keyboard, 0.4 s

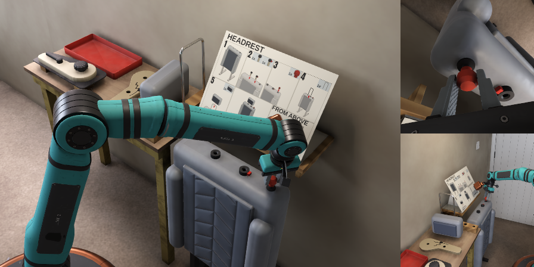R 237 1025 987, -6 97 24, -97 0 -24, 29. Camera 1864, 1 65 76, 100 -1 0

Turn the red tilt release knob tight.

> w1 e42 x6
